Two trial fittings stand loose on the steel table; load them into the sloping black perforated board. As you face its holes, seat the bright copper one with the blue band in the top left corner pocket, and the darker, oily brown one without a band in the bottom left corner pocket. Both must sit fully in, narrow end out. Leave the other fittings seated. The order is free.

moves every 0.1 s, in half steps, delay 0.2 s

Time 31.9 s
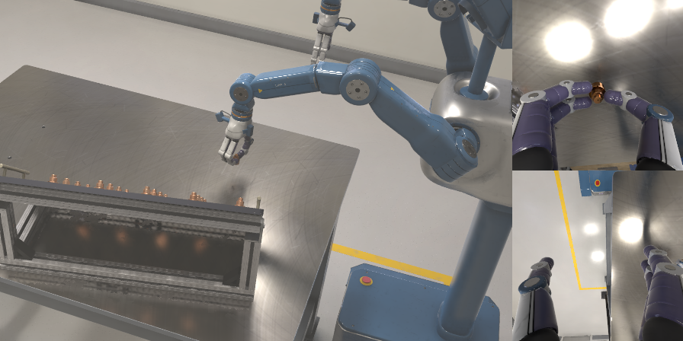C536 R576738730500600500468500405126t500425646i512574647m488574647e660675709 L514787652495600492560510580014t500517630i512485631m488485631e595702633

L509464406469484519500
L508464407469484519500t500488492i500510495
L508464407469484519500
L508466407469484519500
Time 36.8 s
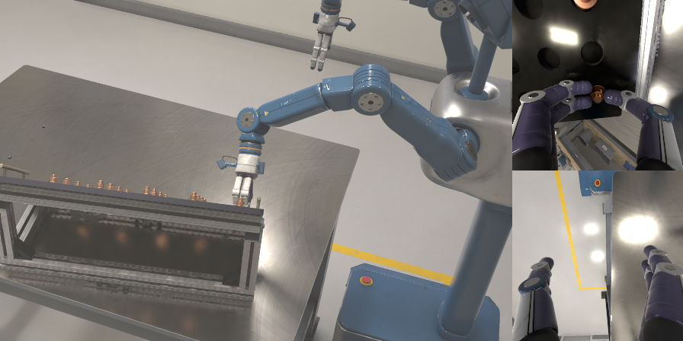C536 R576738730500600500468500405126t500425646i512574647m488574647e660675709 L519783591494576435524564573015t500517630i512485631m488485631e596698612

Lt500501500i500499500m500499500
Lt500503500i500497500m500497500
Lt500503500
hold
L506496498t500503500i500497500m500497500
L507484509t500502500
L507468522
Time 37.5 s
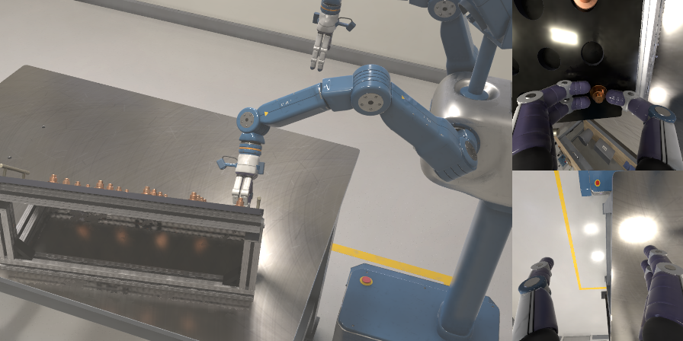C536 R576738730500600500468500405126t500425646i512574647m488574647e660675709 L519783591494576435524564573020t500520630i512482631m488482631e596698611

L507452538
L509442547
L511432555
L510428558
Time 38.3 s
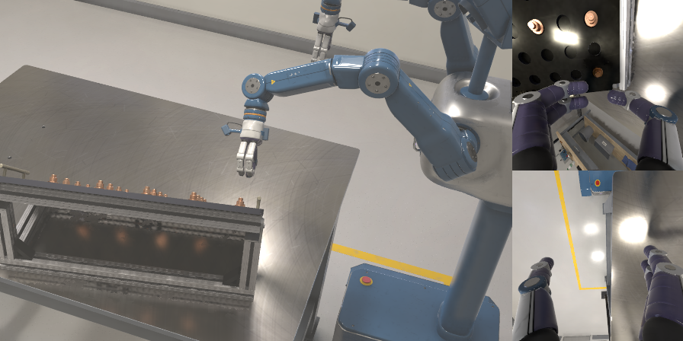C536 R576737730500600500468500405126t500425646i512574647m488574647e660675709 L520765606494576435524564573024t500522630i512480631m488480631e602692623

hold
hold
hold
hold
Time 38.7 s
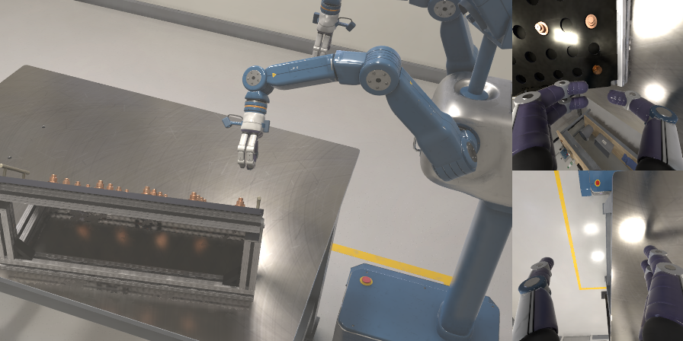C536 R576738730500600500468500405126t500425646i512574647m488574647e660675709 L520763609494576435524564573024t500522630i512480631m488480631e602691624

hold
hold
hold
hold
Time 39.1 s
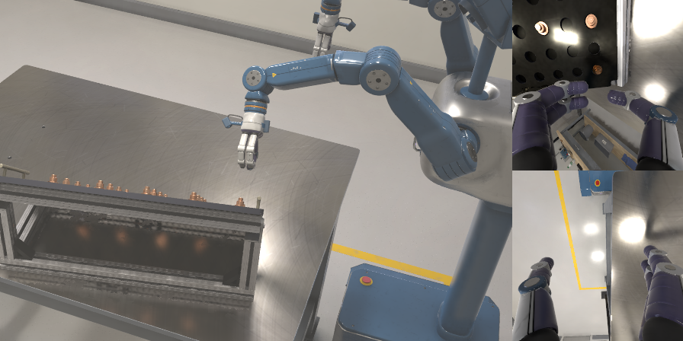C536 R576738730500600500468500405126t500425646i512574647m488574647e660675709 L520763609494576435524564573024t500522630i512480631m488480631e602691624

hold
hold
hold
hold
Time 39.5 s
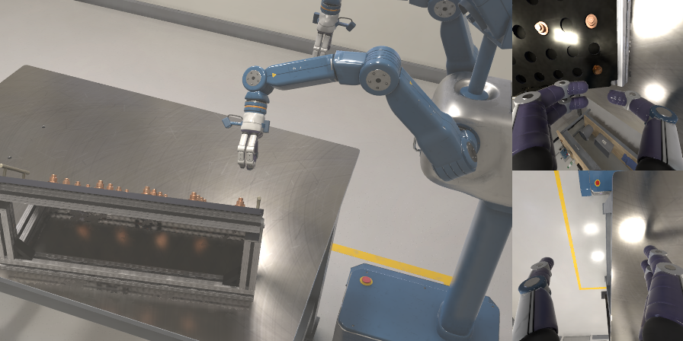C536 R576737730500600500468500405126t500425646i512574647m488574647e660675709 L520763609494576435524564573024t500522630i512480631m488480631e602691624

done
